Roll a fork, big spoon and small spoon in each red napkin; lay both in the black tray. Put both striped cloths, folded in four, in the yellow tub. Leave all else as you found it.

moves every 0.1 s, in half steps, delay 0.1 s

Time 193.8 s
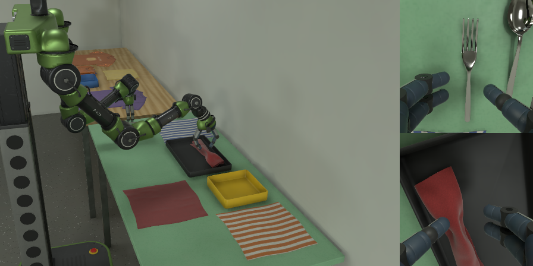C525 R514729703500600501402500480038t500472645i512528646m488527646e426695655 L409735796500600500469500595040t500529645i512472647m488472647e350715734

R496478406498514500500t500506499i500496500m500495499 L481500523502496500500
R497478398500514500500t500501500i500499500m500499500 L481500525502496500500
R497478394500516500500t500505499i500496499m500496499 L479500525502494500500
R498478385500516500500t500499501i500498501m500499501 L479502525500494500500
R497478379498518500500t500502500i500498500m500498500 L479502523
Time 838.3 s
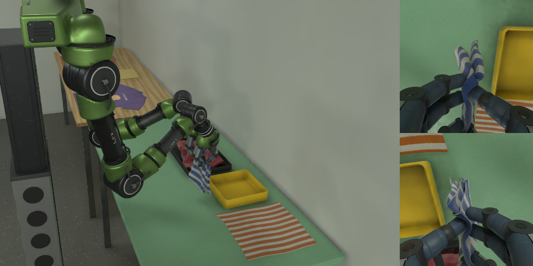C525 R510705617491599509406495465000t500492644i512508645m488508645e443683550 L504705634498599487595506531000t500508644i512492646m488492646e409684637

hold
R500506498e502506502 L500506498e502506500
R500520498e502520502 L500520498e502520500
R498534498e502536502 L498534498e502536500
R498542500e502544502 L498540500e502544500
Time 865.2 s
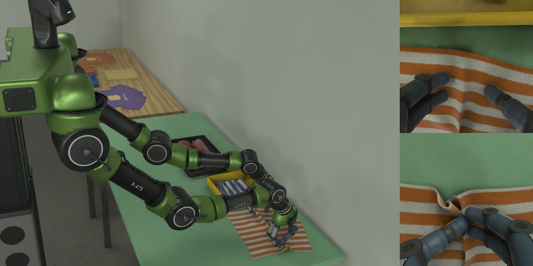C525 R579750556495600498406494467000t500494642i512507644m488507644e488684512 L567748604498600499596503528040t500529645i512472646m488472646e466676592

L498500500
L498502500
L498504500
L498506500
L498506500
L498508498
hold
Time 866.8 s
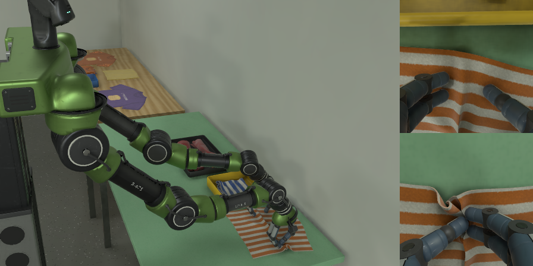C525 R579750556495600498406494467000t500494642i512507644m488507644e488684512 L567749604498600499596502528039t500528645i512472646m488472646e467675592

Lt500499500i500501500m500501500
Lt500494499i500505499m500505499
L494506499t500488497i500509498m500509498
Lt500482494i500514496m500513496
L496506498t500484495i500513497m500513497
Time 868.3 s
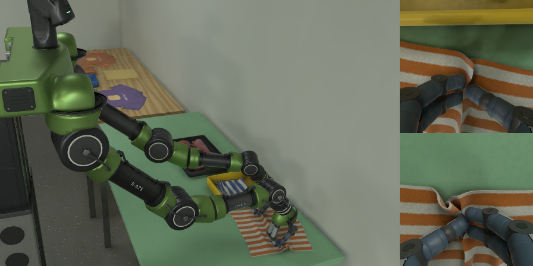C525 R579750556495600498406494467000t500494642i512507644m488507644e488684512 L567750603497600499596504528000t500507642i512491644m488491644e468674593

Li500508497m500508497
L496504500498500502500t500492497m500508498
Li500508498
L496504500498500502500t500491496m500508497
L496506500500500502500i500508497m500509497
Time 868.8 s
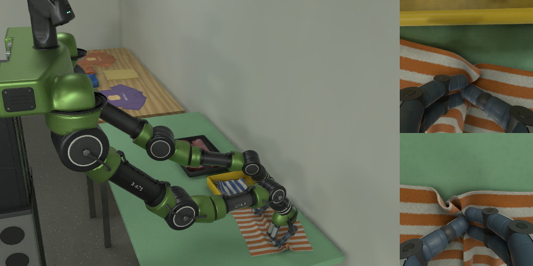C525 R579750556495600498406494467000t500494642i512507644m488507644e488684512 L567750604495600498596506528000t500505641i512493644m488492644e469672593

Li500509497
hold
hold
Lt500490496m500509497
hold
L496506500t500490495
Lt500490495i500510496m500510496
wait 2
R496502498 L496500500
R496496498 L494494501
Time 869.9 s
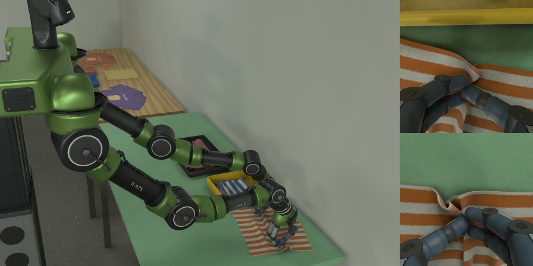C525 R579750556495600498406494467000t500494642i512507644m488507644e488684512 L567750604494600498596506528000t500505642i512493644m488493644e470670593

R496488498 L494486501
R496478498 L494476499t500489495m500510496
R494472499 L496468498
R496468498 L496466498
R496472498 L496472500t500489494m500511496
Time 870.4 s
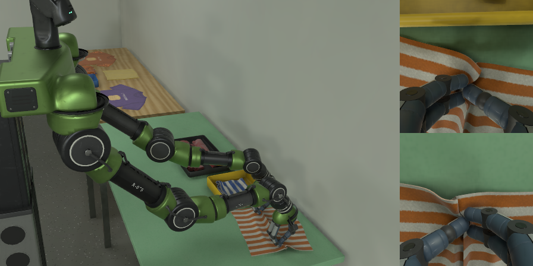C525 R579748556494600498406494467000t500495642i512506644m488507644e488685512 L567747604494600498596506528000t500505642i512493644m488493645e468673593

R498476498m500491497 L496476500i500510496
R498484500
Lt500488494m500511495
hold
Rm500491496
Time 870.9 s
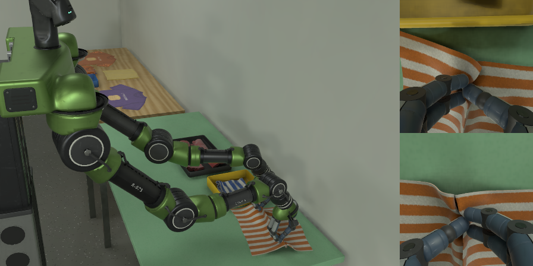C525 R579744556494600498406494467000t500494642i512506644m488507644e487685512 L567743604494600498596506528000t500505642i512494645m488493645e467674593

R498498498
hold
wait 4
R498500498 L494504499502500496500
L490512497501502492500
L483520496503502488500
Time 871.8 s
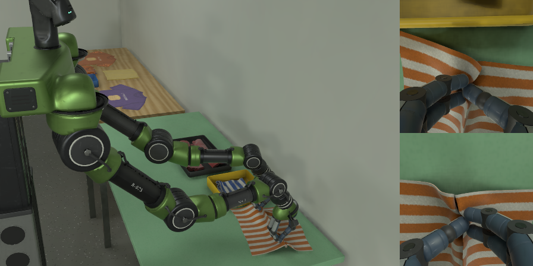C525 R579744556494600498406494467000t500494642i512506644m488507644e487685512 L567743604494600498596506528000t500505642i512494645m488493645e467675593

R498498500 L481526496505504485500
L481524496505502485500
L481522496505502487500
L488514497
hold
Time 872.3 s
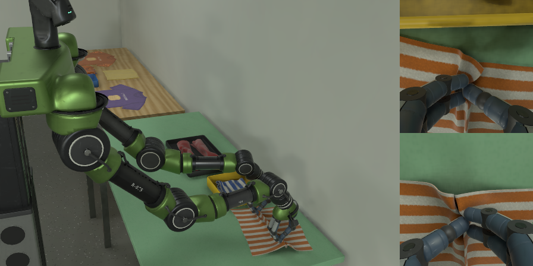C525 R579744556494600498406494467000t500494642i512506644m488507644e488685512 L565748603503600501596497526000t500505642i512494645m488493645e460683592

hold
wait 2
Lt500490495i500509496m500510496
L500498500t500497499i500503499m500504499
L502498502t500508502i500494501m500495501
L504500502t500511503i500491502m500492501
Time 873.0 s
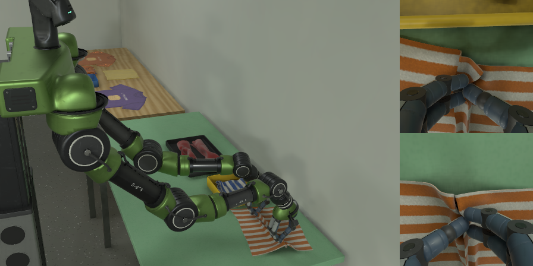C525 R579744556494600498406494467000t500494642i512506644m488507644e488685512 L564749603505600501596495526000t500505643i512494645m488493645e458685591

L506500503t500514503i500488502m500488501
L506498501t500509501i500492501m500491501
L504500502t500507500i500491501m500490501
L504500502i500492501m500491501
L506500503t500505500i500490500m500490500
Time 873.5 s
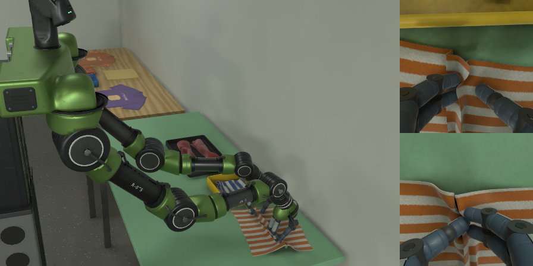C525 R579744556494600498406494467000t500494642i512506644m488507644e488685512 L566749603505600501596495526020t500520645i512483646m488483646e460683592

Li500491500m500491500
L504500502t500505500i500489500m500490500
L504500502t500503500i500491501m500492501
Lm500493501
Lm500496501
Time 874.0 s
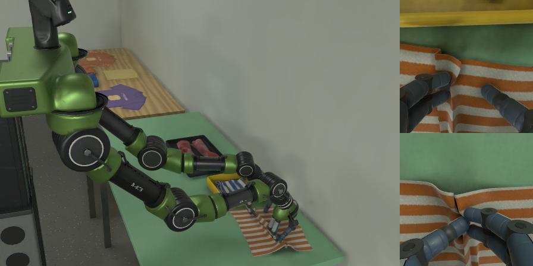C525 R579744556494600498406494467000t500494642i512506644m488507644e488685512 L567749604504600501596495526037t500526645i512472646m488472646e462681592

L498500500i500498501m500498501
Li500499501
Li500500501m500500501
Lm500501501
Li500501500m500502501
Li500502500m500502501
Li500502500m500503500
Li500503500m500503500
Lm500503500
Lm500503500
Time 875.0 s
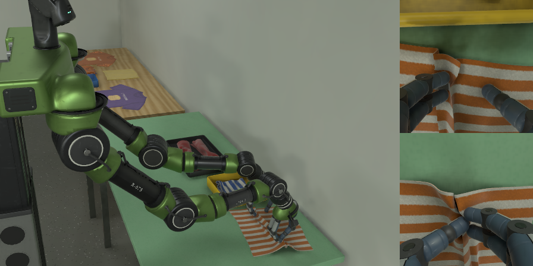C525 R579744556494600498406494467000t500494642i512506644m488507644e488685512 L568749604504600501596496526037t500527645i512473647m488472647e463680592

Li500501500m500503500
Lt500497500i500504500m500505500
L494500499t500495499i500504499m500504499
L492502499500500500500t500497500i500504500m500504500
L490502499500500502500t500498499i500503499m500503499
L490500497498500504500t500493498i500507498m500507498
L490500497499500506500t500496500i500504500m500504500
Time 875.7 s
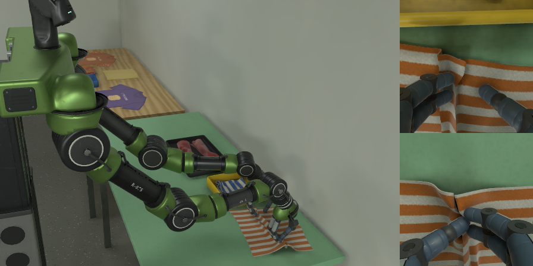C525 R579744556494600498406494467000t500494642i512506644m488507644e488685512 L567749604504600501596496526028t500523645i512478646m488477646e462681592

L490498499497500508500t500498501i500503501m500503501
L494498499497500508500t500501501i500500501m500500501
L494498501497500510500t500492497i500506498m500506498
L496500500t500484494i500512496m500511496
L496502500499500506500t500484494i500512496m500512496
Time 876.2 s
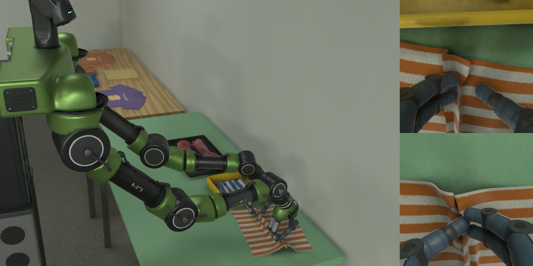C525 R579744556494600498406494467000t500494642i512506644m488507644e488685512 L566749603499600499596502526018t500518644i512483646m488483646e464678592

L496502498498500504500t500489496i500510497m500510497
Lt500493497i500507498m500507498
L494500499t500494498
L492502499500500502500m500506498
Lt500492497i500507498m500507498
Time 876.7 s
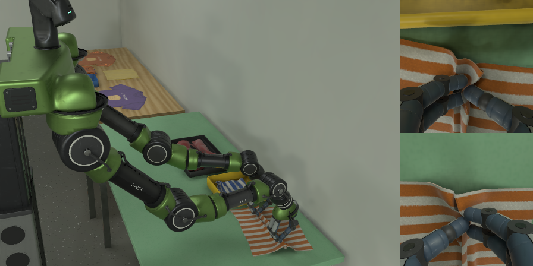C525 R579744556494600498406494467000t500495642i512506644m488507644e488685512 L566750603495600499596505526000t500506640i512493643m488492643e466676592

L492502499500500502500
L492504499498500502500t500491497i500507498m500508498
L490504499t500491496i500507497m500508497
Li500508497
L490504499t500490496m500509497
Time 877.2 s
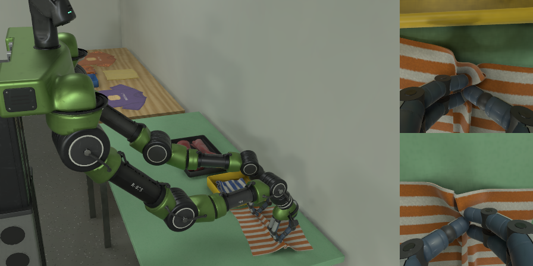C525 R579744556494600498406494467000t500495642i512506644m488507644e488685512 L565750603494600498596506526000t500505641i512494644m488493644e466676592

hold
hold
Li500509497m500509496
Lt500489495
hold
Li500509496
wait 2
L496494500
L494490499
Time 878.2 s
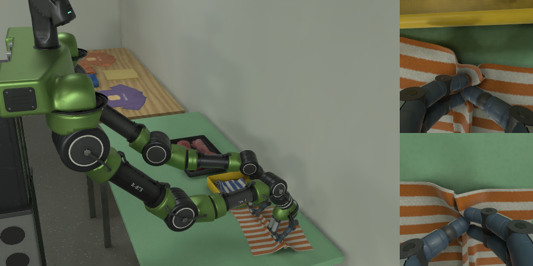C525 R579744556494600498406494467000t500494642i512506644m488507644e488685512 L564750603494600498596506526000t500505642i512494644m488494644e466677592

L494480499
L496472498
L496470500
L496472500i500510496
L496480500
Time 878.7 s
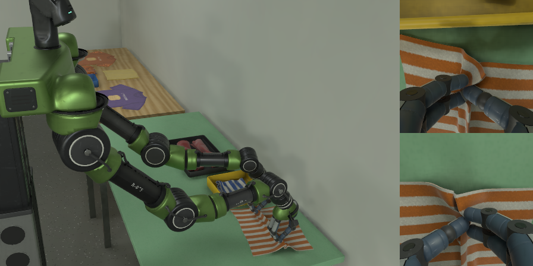C525 R579744556494600498406494467000t500495642i512506644m488507644e488685512 L564746603494600498596506526000t500505642i512494644m488493644e464678592

Lm500510496
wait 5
L496496500
hold
hold
hold
hold
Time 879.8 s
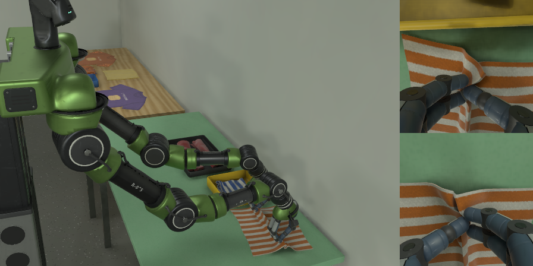C525 R579744556494600498406494467000t500495642i512506644m488507644e488685512 L564744603494600498596506526000t500505642i512494644m488494645e464678592

R498490498e504486502 L498490500e506484501
R498474498e504472502 L498476500e506470501
R498454498e504456502 L498456500e506454501
R498438500e504444504 L496438500e504444502
R496430500e504438504 L496430498e504440500
R496434500e504436504 L496434498e504438500
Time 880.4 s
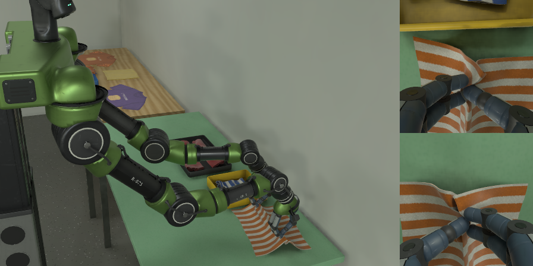C525 R579737556494600498406494467000t500495642i512506644m488507644e487680512 L564737603494600498596507526000t500505642i512494644m488494645e464674592

R498438500e504436504 L498436500e506436501
R498442498e506438503 L498440500e506436501
R498442498e506438503 L498442500e506436501
R498442498e504438502 L496442500e506436501
R496446500e504436504 L496446498e506436501
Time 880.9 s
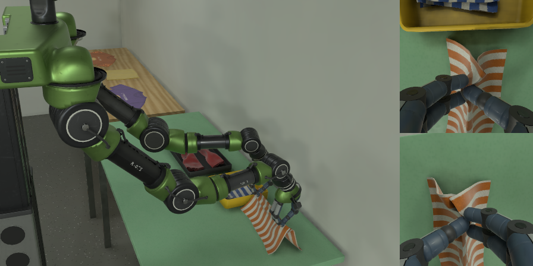C525 R579725556494600498406494467000t500495642i512506644m488507644e487669512 L564725603494600498596506526000t500505642i512494644m488494645e464663592

R498456500m500491496e506440503 L496458498e506438501
Re506456503 L496474500e508454501
hold
hold
hold
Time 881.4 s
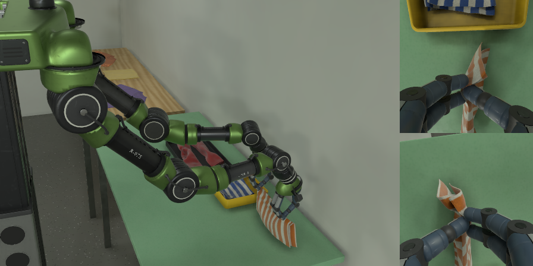C525 R579719556494600498406494467000t500494642i512506644m488507644e488660512 L564719603494600498596507526000t500505642i512494644m488494645e464653592

hold
R496496498
hold
hold
hold
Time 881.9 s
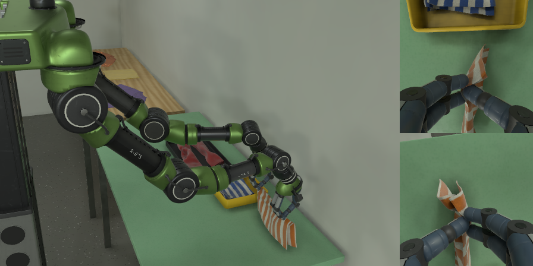C525 R579719556494600498406494467000t500494642i512506644m488507644e487660512 L564719603494600498596506526000t500505642i512494644m488494645e464654592

R487482495 L485482493
R475468491 L473466487
R464454484 L460452480
R456452480 L449450477
R449460477 L443458474
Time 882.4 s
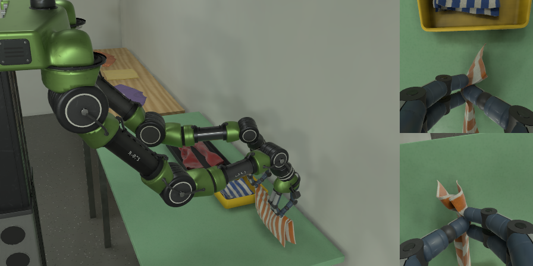C525 R576714554495600498406494467000t500494642i512506644m488507644e485663511 L560715601494600498596506526000t500505642i512494644m488494645e460657592

R445472473 L437470470
R437484472 L430484469
R431490471 L422490468
R420494468 L412494465500498500500
R412494467 L404494462500496500500
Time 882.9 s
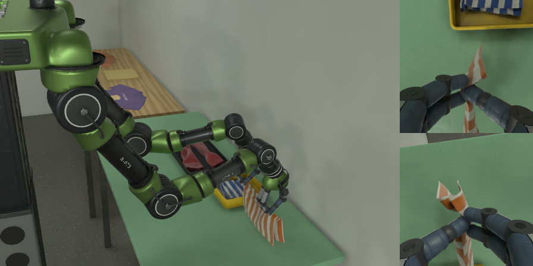C525 R564710549495600498406495467000t500495642i512506644m488507644e476670506 L547710595494600498596506526000t500505642i512494644m488494645e449667589

R404494466500498500500 L393496461500494500500
R398496466 L390496463500494500500
R396496468500496500500 L386496463502492500500
R394498471 L386496465502492500500
R395498473500496498500 L386498467500490500500
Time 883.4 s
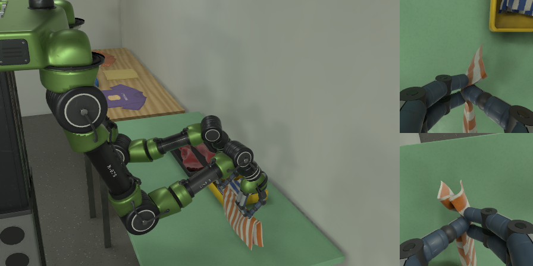C525 R545709543495600499406495466000t500495642i512506644m488507644e461679499 L527709588496600498595505530000t500505642i512494644m488494645e432677586

R395498473 L386498469500490500500
R399498474 L392498471500490500500
R403498476500496500500 L397498472500492500500
R411498479 L405500476500492500500
R418500480500496500500 L411500477500492500500
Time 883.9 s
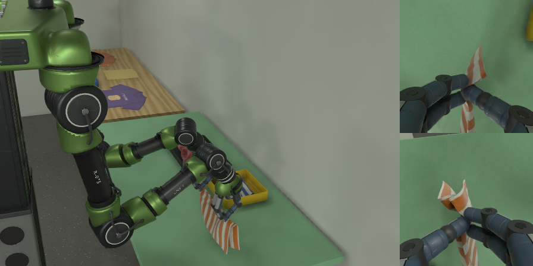C525 R526709538497600499407497464000t500495642i512506644m488507644e444684491 L506709582497600498593504536000t500505642i512494644m488494645e412683585

R424500484 L418500480502492500500
R430500485500498500500 L426498483502492500500
R451498489500498500500 L447498489
R471498493
hold
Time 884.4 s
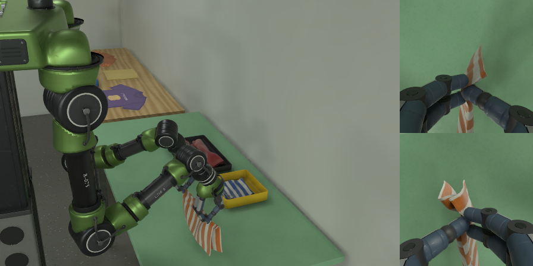C525 R512709535497600499407497462000t500495642i512506644m488507644e432685484 L491709579498600499591503541000t500505642i512494644m488494645e398685586

hold
hold
hold
hold
hold
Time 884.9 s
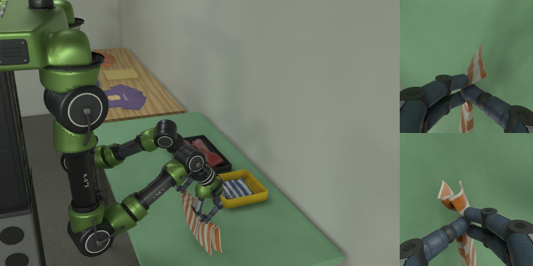C525 R512709535497600499408497462000t500495642i512506644m488507644e431685484 L491709579497600499591503541000t500505642i512494644m488494645e397685586

R496498502 L496500496
hold
hold
hold
hold
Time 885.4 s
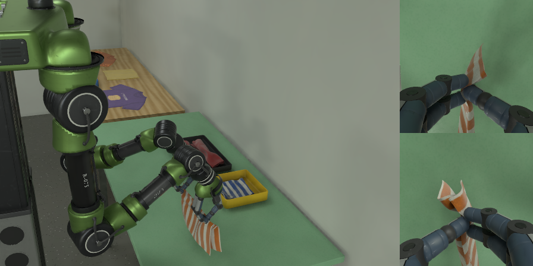C525 R512709535497600499408497462000t500495642i512506644m488507644e431685484 L490709579497600499591503541000t500505642i512494644m488494645e397685586

hold
hold
hold
hold
hold
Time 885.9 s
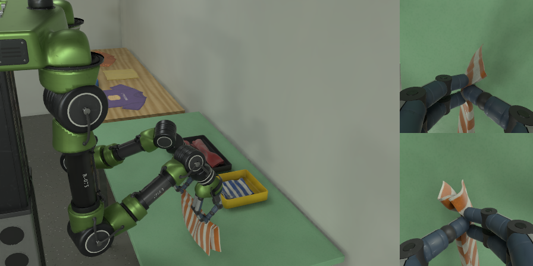C525 R512709535497600499408497462000t500495642i512506644m488507644e431685484 L490709579497600499591503541000t500505642i512494644m488494645e397685586

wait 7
B500500504
B500501513
B500503526
B500504539
B501505550
